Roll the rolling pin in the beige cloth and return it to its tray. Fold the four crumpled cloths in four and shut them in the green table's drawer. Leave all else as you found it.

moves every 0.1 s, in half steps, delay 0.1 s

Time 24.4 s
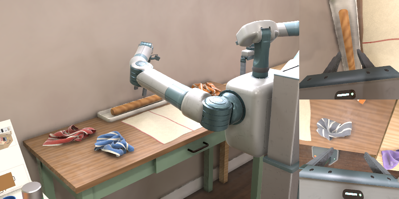C520 R632648726500600500577500564128e713577698 L477662731484597520561526425066e484607633

L487578517
L487568513502500499500
L489552510
L493532504
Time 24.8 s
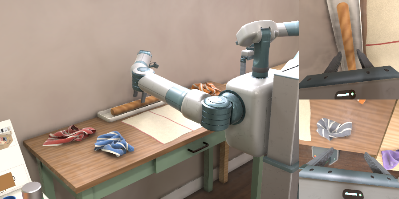C520 R632648727500600500577500564128e713577698 L475674735484597519561525425063e486614636

hold
hold
hold
L501498497
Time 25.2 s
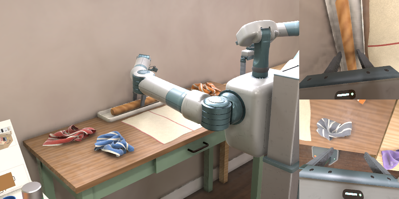C520 R632648726500600500577500564128e713577698 L474679736484597520561526425063e486617636

hold
L501500497
L499504498
L497508499
L497510499e509504508
L498510501e511502507
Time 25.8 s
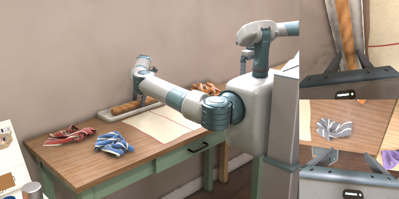C520 R632648726500600500577500564128e713577698 L474680736484597520561526425063e486617637

L498510501501500502500
L498510501
L497510499
L497510499
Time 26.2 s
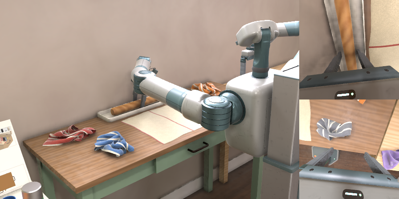C520 R632648726500600500577500564128e713577698 L474682737483597520561526425063e487618637

hold
hold
hold
hold
L502500493500502500460
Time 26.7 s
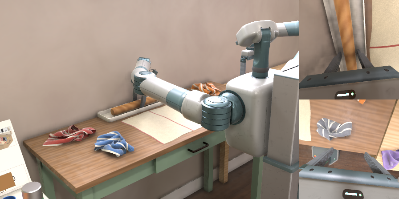C520 R632648727500600500577500564128e713577698 L473683737483597520561526425063e487618638

L504502492500502500460
L503502491500500500460
L502502493
hold
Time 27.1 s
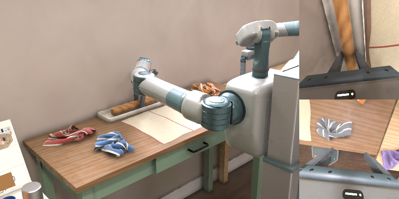C520 R632648726500600500577500564128e713577698 L474683736483596520560527425046e487619637

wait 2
L502482493
L505462490
L510436484
L517422475
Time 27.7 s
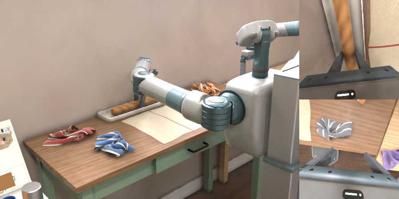C520 R632649727500600500577500564128e713577698 L474682736483597520561526425046e486618637

L531428460497500497500
L542444448494500496500
L554462434493500492500e469472470
L565472422491500492500
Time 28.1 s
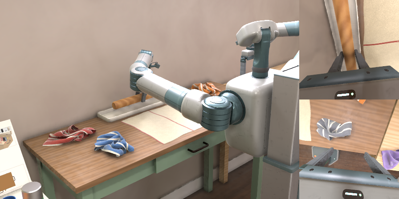C520 R632648726500600500577500564128e713577698 L478671731484597519561525425046e483612633

L573478409491500492500
L580482402491500492500
L580488402491500492500
L577492407491500490500e470496466
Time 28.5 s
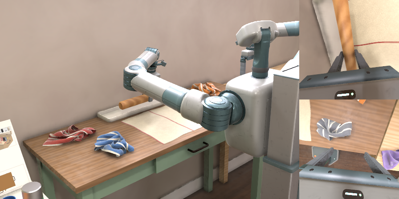C520 R632648727500600500577500564128e713577698 L489668719488598515562519424046e476608626

L575496408489502491500e475494470
L575500408489502491500e479496475
L576504406489500493500e482498478
L576506406489500493500e482504478
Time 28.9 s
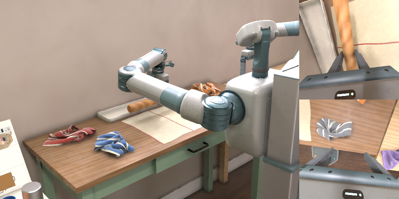C520 R632648727500600500577500564128e713577698 L501668704492599510562513423046e471607620

L575510408491500490500e483508480
L574512411491500490500e487510485
L569518414489500491500e487514487
L564522420489500493500e491516492
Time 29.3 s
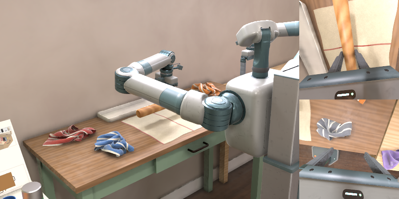C520 R632648726500600500577500564128e713577698 L513669690496600505563507423046e468608616

L557532429491500492500e492522494
L547542438e492526494
L535550453
L525548467
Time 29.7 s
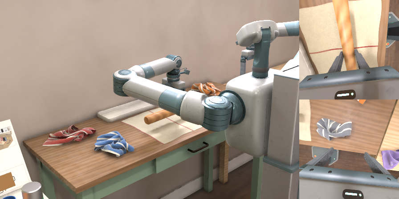C520 R632648727500600500577500564128e713577698 L523674679500600501563501423046e466611615

L515534480497502499500
L507516489
hold
L501498496500500500500
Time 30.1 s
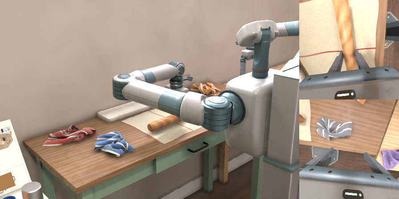C520 R632648727500600500577500564128e713577698 L526681675501600500563499422046e466615615

hold
hold
L502496499
L503498503
L504502505501498502500
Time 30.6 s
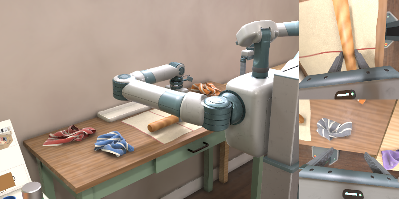C520 R632648726500600500577500564128e713577698 L526682675501600499563499422046e466615615

L503504503
L503504501503498501500
L502506499
L501506497
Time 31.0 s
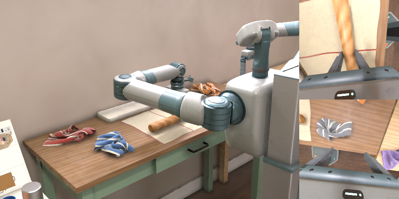C520 R632648727500600500577500564128e713577698 L527683676500600500564500423046e467615616

L499508498
L499506498
hold
hold
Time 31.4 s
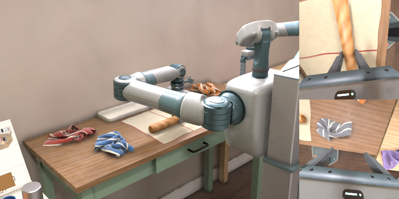C520 R632648726500600500577500564128e713577698 L527684676500600500564500423046e467616616

L499496498
hold
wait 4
L501500497500500500514
hold
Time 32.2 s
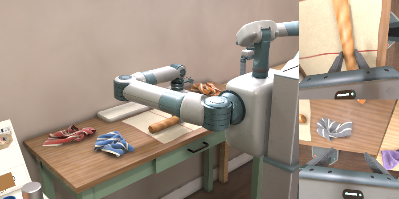C520 R632648727500600500577500564128e713577698 L527684676500600500564500423046e467616616

hold
hold
hold
hold
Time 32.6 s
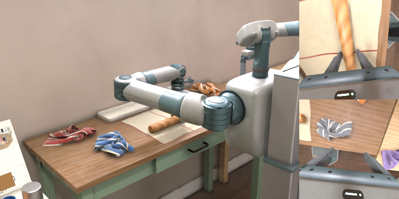C520 R632648726500600500577500564128e713577698 L527684676500600500564500423060e467616616

hold
hold
hold
R499490498e497490503 L499490496e500494500
R499476496e497476503 L499476496e500480500
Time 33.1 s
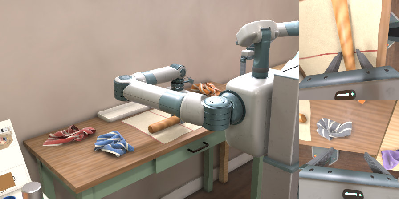C520 R632648726500600500577500564128e713577698 L527684676500600500564500423060e467616616

R499456496e496458501 L499458496e500462500
R501440496e496446499 L501442497e500450500
R501432497e496440499 L501434497e500442500
R501432497e496440501 L501434497e500442500
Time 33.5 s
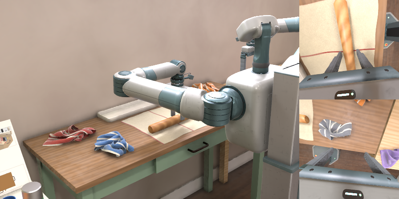C520 R632642726500600500577500564128e713572698 L527678676500600500564500423060e467611616

R501438497e497440503 L499438498e500442500
R501438496e497438503 L499438498e500442500
R499440496e497438503 L499440498e500442500
R499440496e497438503 L499440498e500442500
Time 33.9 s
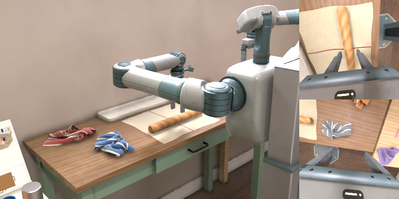C520 R632632726500600500577500564128e713563698 L527668676500600500564500423060e467602616

R499440498e495440504 L499442498e500444500
R501446497e497444503 L499448498e500448500
R501460497e497454505 L501460497e500458500
hold
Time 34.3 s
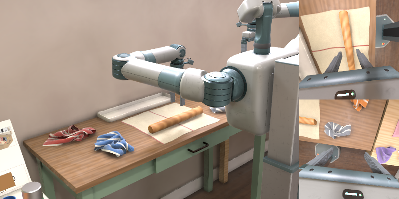C520 R632623727500600500577500564128e713553698 L527659676500600500564500423060e467592616

R499490496 L501490496
hold
hold
hold
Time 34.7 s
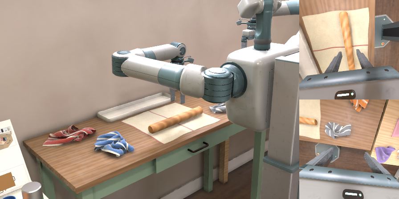C520 R632621727500600500577500564128e713550698 L527657676500600500564500423060e467589616

hold
L497498490502494499500
L494500481502486499500
L489504468502472499500
L486508458500464500500
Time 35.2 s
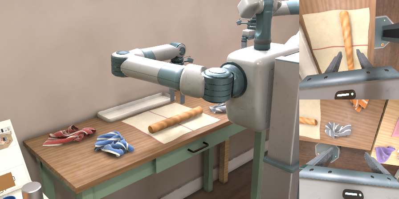C520 R632621727500600500577500564128e713550698 L526657675500600500567500426060e466589615

L484510452500456500500
L482510451500454500497
L482510451500454500500
L481510449500454500500
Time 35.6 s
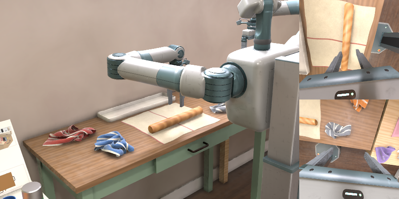C520 R632621726500600500577500564128e713550698 L524659668500600501583501444057e462590610

L483508449500454500500
L483508449500454500500
L484508451500454500500
L484510451500454500500
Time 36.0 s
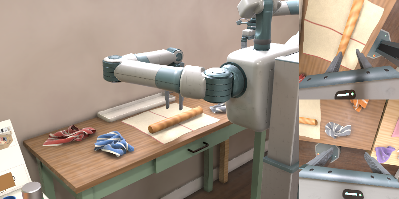C520 R632621726500600500577500564128e713550698 L521661660499600501594501466057e459591604

L483510449499454498500
L481510449499454498500e482502459
L481510449500454500500
L481510449500454500497
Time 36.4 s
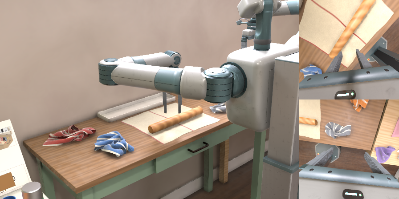C520 R632621727500600500577500564128e713550698 L518663652500600501600500492057e455592597

L483510449500454500500
L484510451500454500500
L483510449498454501500
L484510451498454501500
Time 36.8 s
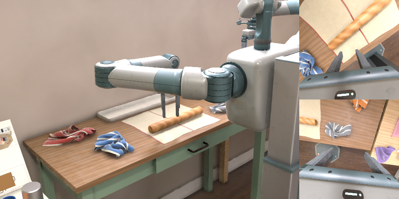C520 R632621726500600500577500564128e713550698 L516665645499600501598501518054e452593589

L481510449500454500500
L483510449500454500500
L481510449500454500500
L484510451499454498500
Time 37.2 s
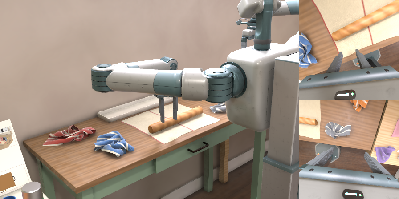C520 R632621727500600500577500564128e713550698 L513666637499600500591501542054e450594582

L486508458500460500500
L489506466500468500500
L493502477
R501498497
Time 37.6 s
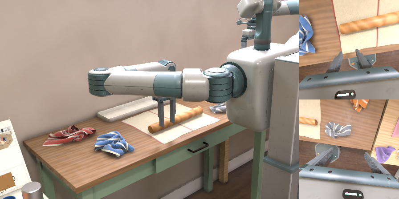C520 R632621726500600500577500564128e713550698 L511668631499600500579501561054e448596575

hold
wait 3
R498498494500502500500
R496500493499504503500
R492502488496508506500
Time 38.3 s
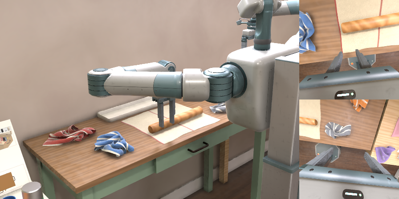C520 R632621726500600500577500564128e713550698 L510668630499600500578501562054e448596574

R489504485492514509500
R487506479489518512500e508512499
R482506477488524514500e510512497
R476506472485528518500e511514496
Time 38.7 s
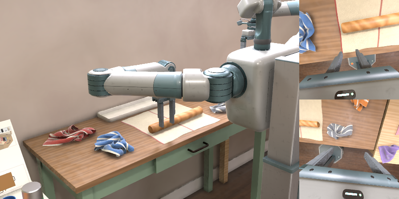C520 R631622725496600496581505558128e714551699 L510668630499600500578501562054e448596574

R470506468483532518500e514518498
R465504463477536520500e515522499
R462504460473540521500e516526499
R455500460470546523500e520528498
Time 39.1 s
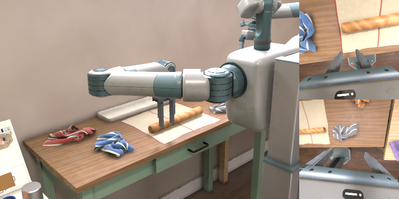C520 R626623720485598489588518543128e716554698 L510668630499600500578501562054e448596574

R452496457466550524500e519534500
R445490455460554526500e521538499
R441486454454556526500e521546501
R437480455449558525500e520546502
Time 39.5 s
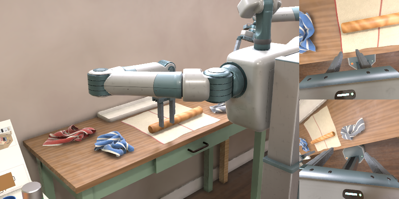C520 R619623714468592478593535513128e720559697 L510668630499600500578501562054e448596574

R434472459443560525500e518550503
R431464462436562523500e520550502
R430458466430564523500e518556503
R429450471423564521500e515562506
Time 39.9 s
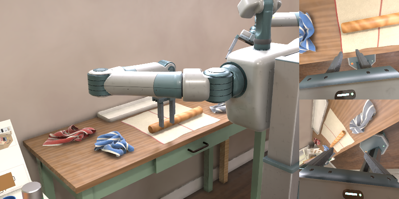C520 R608620707447577466584545470128e723567697 L511668630499600500578501562054e448596574

R429444477416562519500e511564509
R430438485408560515500e510566511
R430434493401558513500e503570516
R434430503394556511500e501576516
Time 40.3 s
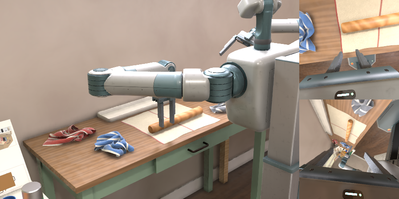C520 R597612704426553459562528427128e725576698 L511668630499600500578501562054e448596574

R436430510387552510500e495574518
R439430520381548510500e494574519
R442436528376544507500e489572523
R443442538371538504500
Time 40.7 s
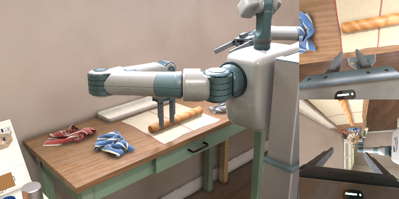C520 R586601705411524460535478409128e725587700 L511668630499600500578501562054e448596574

R445450543368532501500
R445460550363526499500e472572530
R445472552362520497500e468566531
R443486550360516496500
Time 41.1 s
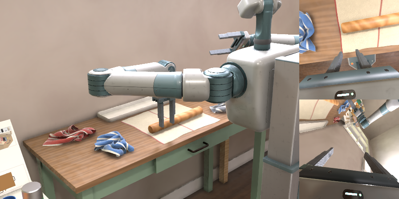C520 R577592712404497471520421442128e722598704 L510668630499600500578501562054e448596574

R442502548359512494500
R438516543356508490500
R435530538357504488500
R432542529356500486500
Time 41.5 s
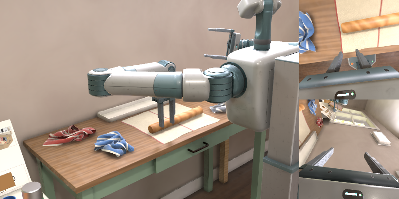C520 R568592720402484487514402515128e716608709 L510668630499600500578501562054e448596574

R428556519358500483500
R425568508360500478500
R418580495361500474500
R413590480365502466500
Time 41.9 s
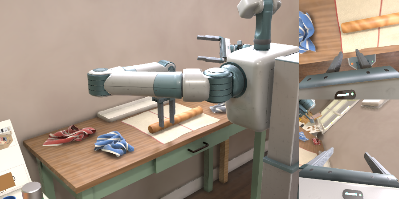C520 R556600725401487499506442581128e707615715 L510668630499600500578501562054e448596574

R413598465373504460500e409518551
R421598450390506454500e405506550
R433596438407508448500e402494549
R449590426421508444500e404484546
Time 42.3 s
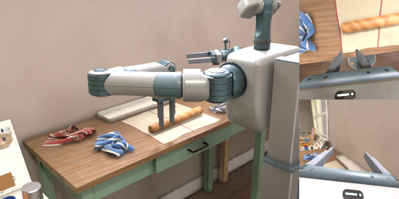C520 R542615721400509502503510599128e694619722 L510668630499600500578501562054e448596574

R463588419432506440500e405478544 L501500497
R480586414442506439500e404468540
R496584411450506437500e407466537
R513580412458506436500e414462532
